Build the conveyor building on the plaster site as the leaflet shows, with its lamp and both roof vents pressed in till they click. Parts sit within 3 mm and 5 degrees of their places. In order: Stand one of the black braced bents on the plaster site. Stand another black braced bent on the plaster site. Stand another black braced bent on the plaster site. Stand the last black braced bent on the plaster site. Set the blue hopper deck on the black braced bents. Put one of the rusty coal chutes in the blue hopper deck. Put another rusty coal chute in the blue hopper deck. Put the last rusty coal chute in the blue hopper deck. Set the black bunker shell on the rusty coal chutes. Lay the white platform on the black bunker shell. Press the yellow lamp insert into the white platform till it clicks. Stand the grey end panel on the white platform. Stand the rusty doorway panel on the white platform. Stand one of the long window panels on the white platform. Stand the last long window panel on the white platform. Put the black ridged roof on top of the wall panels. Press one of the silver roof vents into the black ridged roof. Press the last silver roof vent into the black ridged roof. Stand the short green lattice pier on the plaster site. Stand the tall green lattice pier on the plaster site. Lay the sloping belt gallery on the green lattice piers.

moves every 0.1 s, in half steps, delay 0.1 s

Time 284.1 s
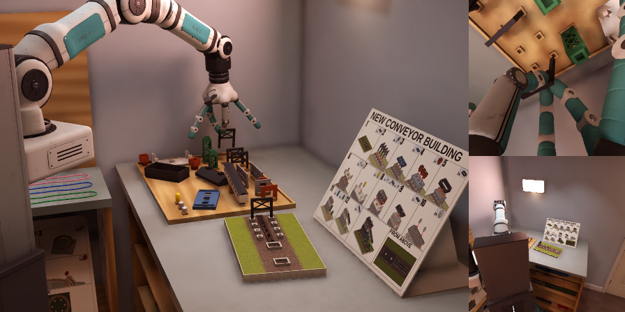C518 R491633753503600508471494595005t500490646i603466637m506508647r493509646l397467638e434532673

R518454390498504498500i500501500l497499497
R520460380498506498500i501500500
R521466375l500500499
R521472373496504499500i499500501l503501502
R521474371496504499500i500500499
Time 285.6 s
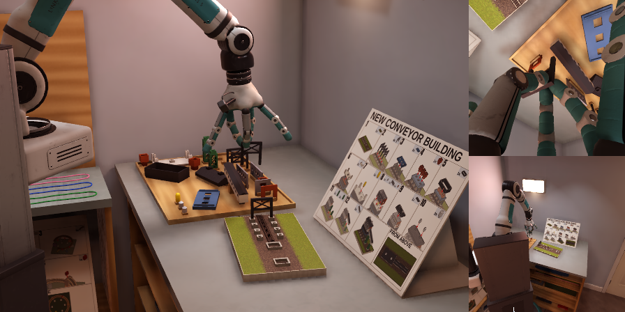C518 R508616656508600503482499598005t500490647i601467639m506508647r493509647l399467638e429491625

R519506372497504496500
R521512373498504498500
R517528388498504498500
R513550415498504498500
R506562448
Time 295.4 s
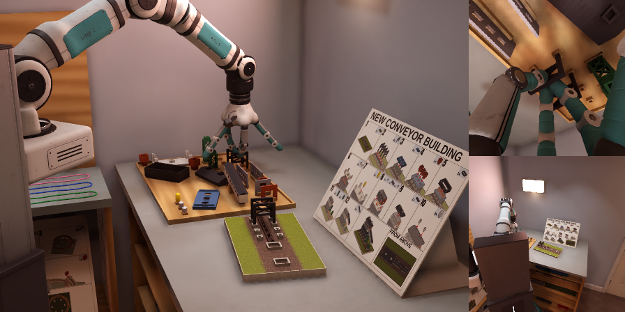C518 R504644728498600506470493595006t500488646i612463629m507508647r493508647l390464632e444528663

R500492498t500505499i495502504l502501502
R500484498
R500476498i497501502l499500499
R498474498i495502504
R498482498
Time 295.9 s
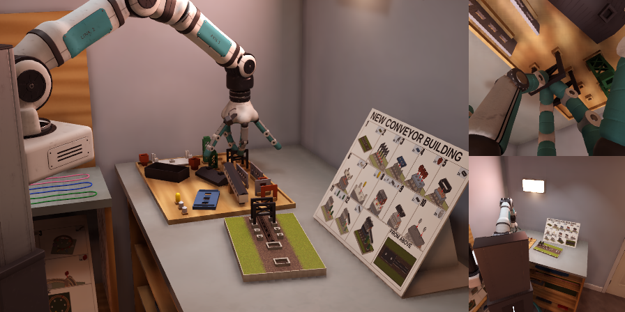C518 R504642728498600507470493595005t500490647i607465634m507509647r493508647l393465635e443527662

Ri496501503l502500501
Rl504501502
hold
R499494496l503501502
R502476488
R504456473
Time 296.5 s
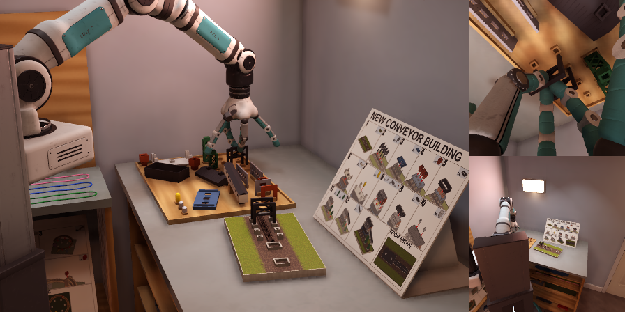C518 R504640728498600506470493595005t500490647i602467638m507509647r493508647l398467637e443525662

R506444446498502500500
R508446420
R513452397496504501500
R516460380496506501500
R517466372496506501500
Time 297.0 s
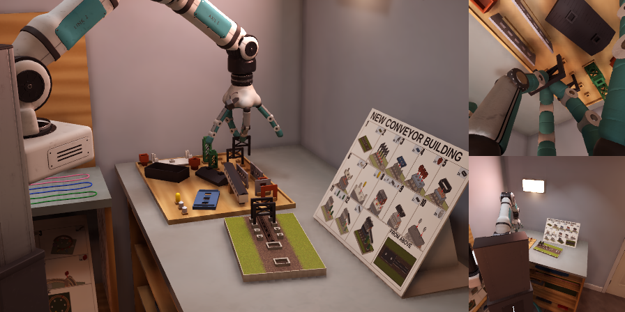C518 R506626709498600505472495596005t500490647i602467638m507509647r493508647l398467638e440509648

R515472370496504499500
R515478370494504499500
R517482370494504501500
R517486370494504501500
R517488370496506501500
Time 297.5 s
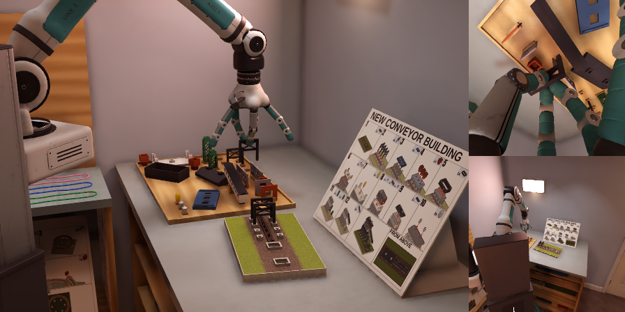C518 R510621678499600502476498597005t500490647i602467638m507509647r493508647l398467638e438500635

R515490370496506499500
R515492370494504499500
R515496370494504499500
R517500370494504501500
R517504370496504499500
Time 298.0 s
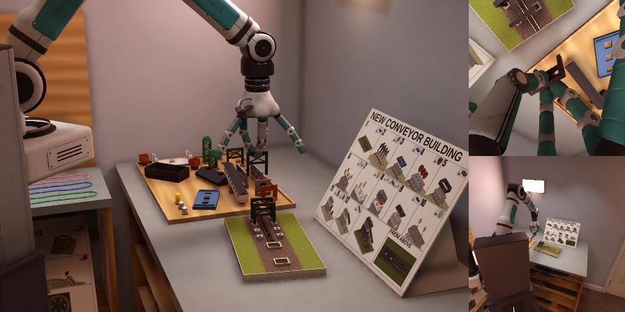C518 R515619644499600499480501598005t500490647i602467638m507509647r493508647l398467638e437495621

R515510372496506499500
R512526391
R508542418496504499500
R503556455
R500558486
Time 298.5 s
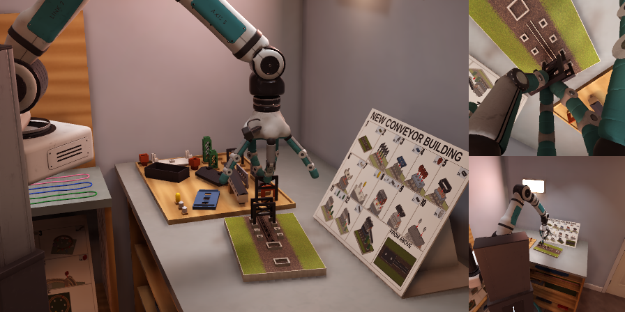C518 R519625613499600496484504599005t500490647i602467638m507509647r493508647l398467638e441497610

R500552500t500504497r503498498
R498538502
R498520500
hold
hold
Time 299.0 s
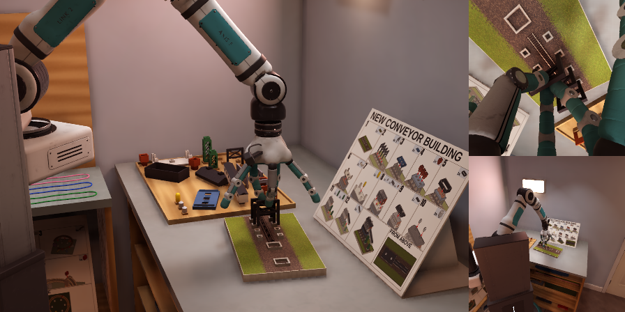C518 R519637612499600495484505599005t500490646i602467638m507509647r493509647l398467638e447502610

hold
hold
R496498501
hold
R496498501
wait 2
R496500501504500501500
R496502499506502501500m496497498
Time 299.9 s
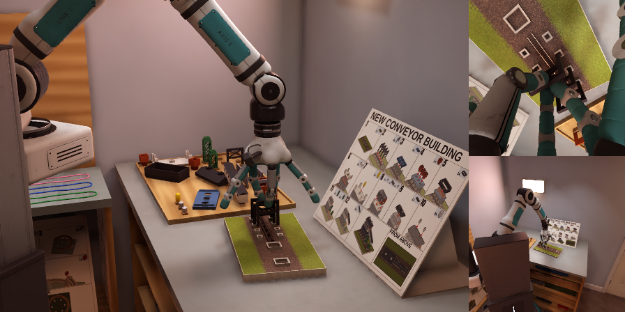C518 R519637612500600495484505599005t500490646i602467638m507509647r493509647l398467638e447502610

R497502496508504501500
R498502498506504501500
R498500498504502501500m497496498r503496498
hold
R498498500
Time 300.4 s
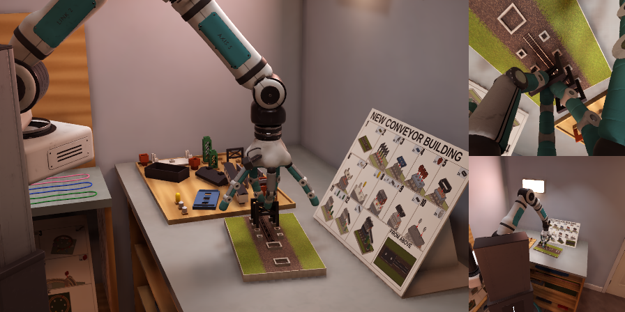C518 R518638612498600500487499599005t500490646i602467638m506509647r493509647l398467638e448502609

hold
Rm497497498
R498498498502498500500
R498500498504498501500
R498500498504498501500
R498502498504498501500
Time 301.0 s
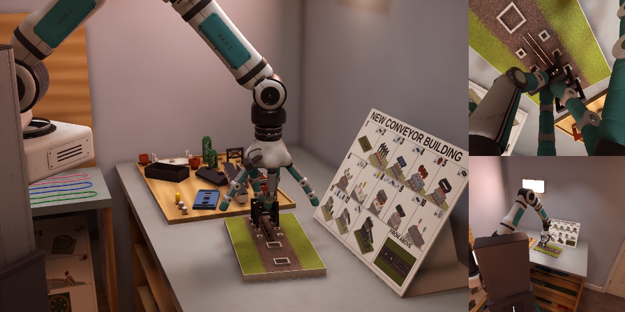C518 R518638612498600502486498599005t500490646i602467638m507508647r493508647l398467638e448503608

R498504498
R498506498
R496508501
R496508501
R498510500
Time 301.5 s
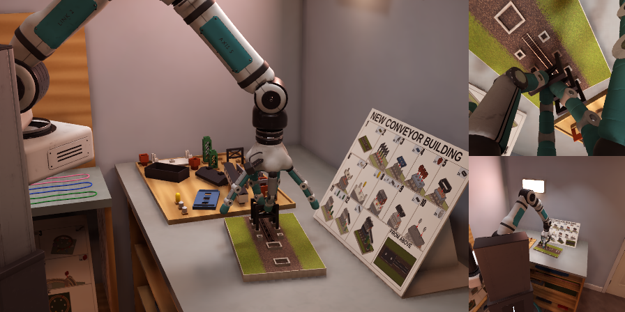C518 R519639612497600504485496599005t500490646i602467638m507508647r493508647l398467638e449504608

R498508498
R498504498
hold
hold
Rt500502499m498498499r502498499
Rt500501500m500499500r501500500
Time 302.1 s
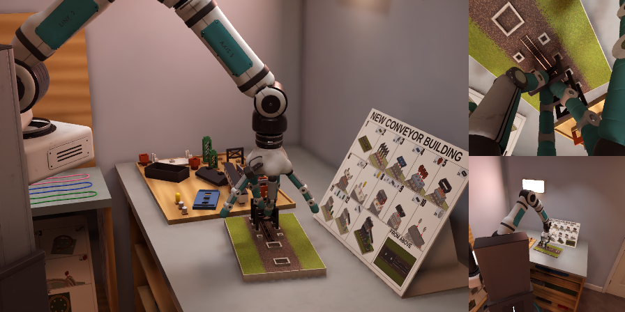C518 R518641612497600504485496599006t500489647i602467638m507509648r493509648l398467638e450505608

Rt500499500m500501500r500501500
Rm500501500r499501500
Rt500499499m501501499
R498496500t500498500m501501500r499501500
R498480500t500496500m502503500r498503500
R497466507t500497500i501500499m502503500r498503499l499500499
R492466529i506498496l494498496
R488472556500498500500i508497494m500501499r500501499l492497494
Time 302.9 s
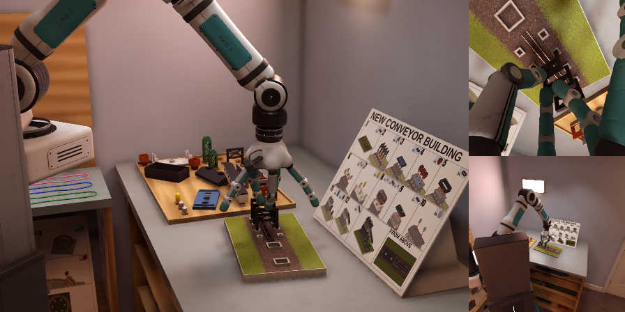C518 R518637613497600504485496599014t500485646i602467637m509512647r491512647l398467638e449503608

R486478583500496500500i508497494l492497494
R483482604502496500500i505499496l494498495
R482486618502496500500i503499497
R481488624502496500500
R481490626502496500500
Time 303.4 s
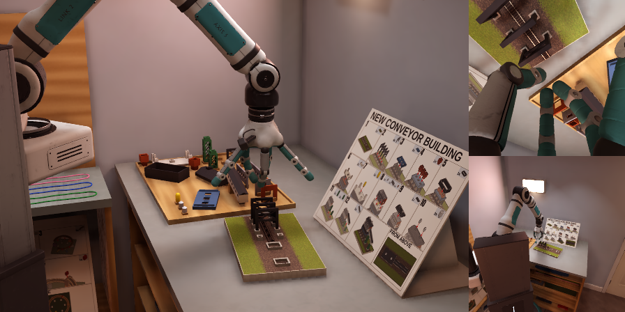C518 R514632642497600504481495598014t500485646i612464630m509512646r491512646l388463630e444500621

R479492625502496500500
R479494625502496500500
R481496624502496500500
R481498626502496500500
R479498627502496500500
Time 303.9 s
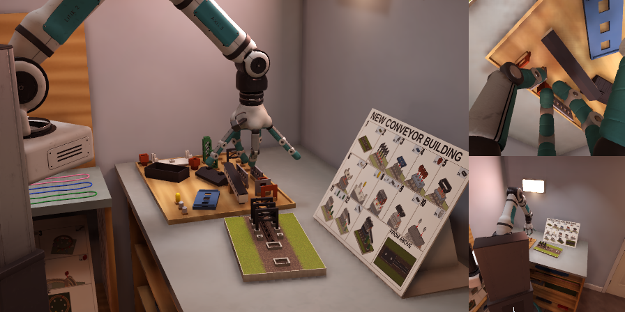C518 R510631676497600504478495597014t500485646i613463629m509512646r491512646l387463629e442504636

R479498625504496499500
R481500624504494499500
R481504624
R481506624502496500500
R481506624502496498500
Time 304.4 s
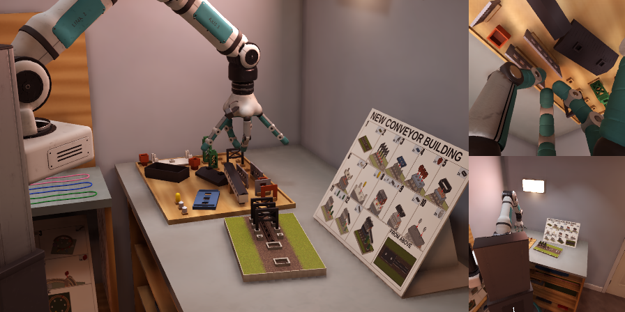C518 R505632706497600505474494596014t500485646i613463629m509512646r491512646l387463629e441510649

R482508622502496498500
R482512610504496499500
R486518593504496499500
R490524564
R494530537
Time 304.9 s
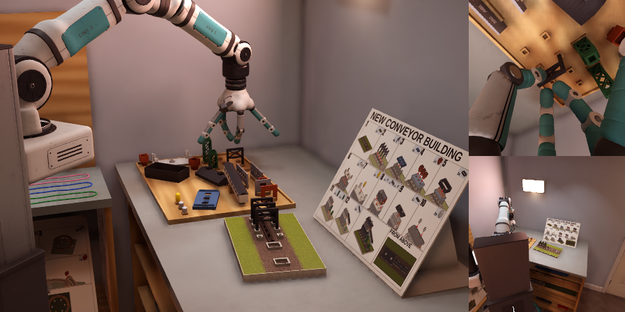C518 R501636736498600506471494595014t500485646i613463629m509512646r491512646l387463629e441525664

R496520515
hold
R502498498
hold
hold
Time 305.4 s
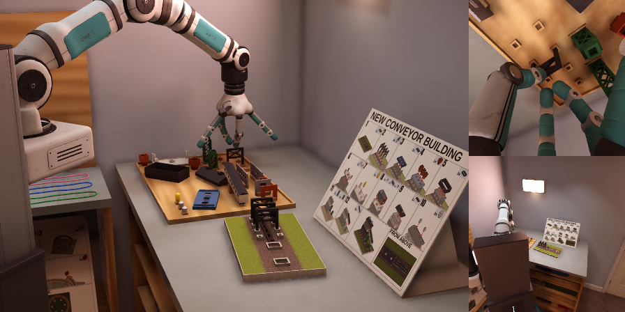C518 R500640739498600507471493595014t500485646i613463629m509512646r491512646l387463629e441531667

hold
hold
hold
R501498496
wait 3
R500508498500498500500
R500518498
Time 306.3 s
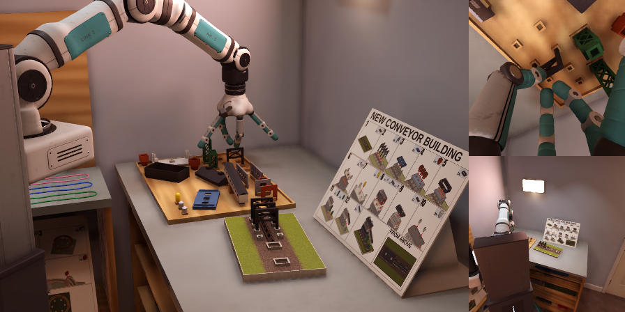C518 R501640739498600507471493595014t500485646i613463629m509512646r491512646l387463629e441531667

R500522498
R500516498
R498508498
hold
hold
